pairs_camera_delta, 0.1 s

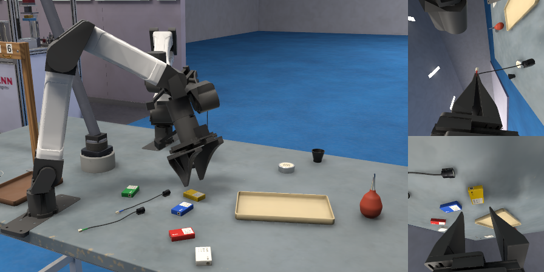R -28 105 1130, 35 93 -4, 63 -21 75, 55. L -7 -107 1262, 89 13 -44, 19 78 60, 1. Camera 479, 0 -96 -29

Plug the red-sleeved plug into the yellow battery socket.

R: position x=+0 y=-2 z=+8 rotation rx=+0.2 ry=+2.9 rz=-0.7 | L: position x=+0 y=+0 z=+0 rotation rx=+0.1 ry=+0.0 rz=+0.0 grip=-1
